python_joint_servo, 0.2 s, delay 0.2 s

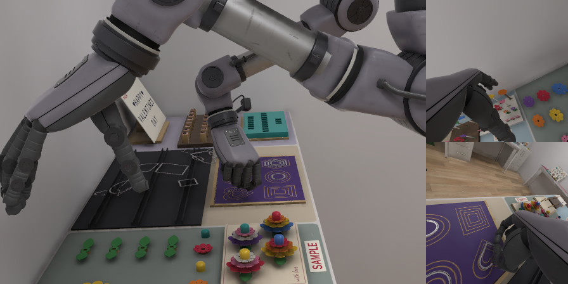R joints -29 19 101 44 -81 -118, 143 -321 17, 9 -14 -99, -41 90 -16, 0, tips 15 39 109, 21 51 108, 5 44 65, -12 42 57, -28 40 52. L joints -10 4 132 3 -85 3, 394 281 283, 0 0 -100, -100 0 0, 96, tips 15 12 123, 26 -105 124, 5 -106 125, -16 -106 122, -40 -102 103. Torso joints 742. Base. Camera 315 870 500, -9 -95 -30, -99 12 -7
right.servo_j([-0.514, 0.330, 1.757, 0.765, -1.417, -2.057])
right.gripper.move(0.000)
right.move_thumb(0.015, 0.039, 0.109)
right.move_index(0.021, 0.051, 0.108)
right.move_middle(0.005, 0.044, 0.065)
right.move_ring(-0.012, 0.042, 0.057)
right.move_little(-0.028, 0.040, 0.052)
left.servo_j([-0.176, 0.069, 2.309, 0.047, -1.486, 0.048])
left.gripper.move(0.096)
left.move_thumb(0.015, 0.012, 0.123)
left.move_index(0.026, -0.105, 0.124)
left.move_middle(0.005, -0.106, 0.125)
left.move_ring(-0.016, -0.106, 0.122)
left.move_little(-0.040, -0.102, 0.103)
torso.move(0.742)
base.move(0.000, 0.000, 0.000)

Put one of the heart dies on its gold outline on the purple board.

right.servo_j([-0.535, 0.273, 1.762, 0.637, -1.354, -2.060])
right.move_thumb(0.016, 0.044, 0.107)
right.move_index(0.020, 0.048, 0.107)
right.move_little(-0.027, 0.040, 0.052)
left.servo_j([-0.176, 0.067, 2.309, 0.046, -1.486, 0.047])
